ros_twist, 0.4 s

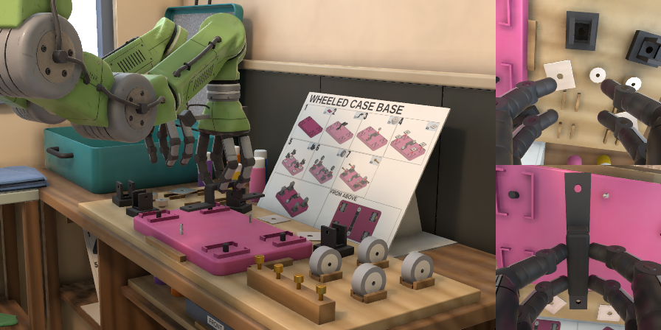R 460 1 136, 0 -1 -100, -16 99 -1, 16, tips 18 -16 146, 18 16 146, -18 15 146, -18 -17 146. L 491 289 134, 0 0 -100, -14 99 0, 42, tips 18 29 147, 18 -29 146, -18 -29 147, -18 29 147. Base. Camera -167 -1060 404, 53 83 -19, 84 -54 0

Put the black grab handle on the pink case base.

right_twist: {linear: {x: 0.000, y: 0.056, z: -0.062}, angular: {x: -0.01, y: 0.00, z: -0.28}}
right_gripper: {position: 0.001}
right_thumb: {thumb_x: 0.000, thumb_y: 0.000, thumb_z: 0.000}
right_index: {index_x: 0.000, index_y: 0.000, index_z: 0.000}
right_middle: {middle_x: 0.000, middle_y: 0.000, middle_z: 0.000}
right_ring: {ring_x: 0.000, ring_y: 0.000, ring_z: 0.000}
left_twist: {linear: {x: 0.000, y: 0.001, z: 0.000}, angular: {x: 0.00, y: 0.00, z: 0.00}}
left_gripper: {position: 0.042}
left_thumb: {thumb_x: 0.000, thumb_y: 0.000, thumb_z: 0.000}
left_index: {index_x: 0.000, index_y: 0.000, index_z: 0.000}
left_middle: {middle_x: 0.000, middle_y: 0.000, middle_z: 0.000}
left_ring: {ring_x: 0.000, ring_y: 0.000, ring_z: 0.000}
cmd_vel: {linear: {x: 0.000, y: 0.000}, angular: {z: 0.000}}
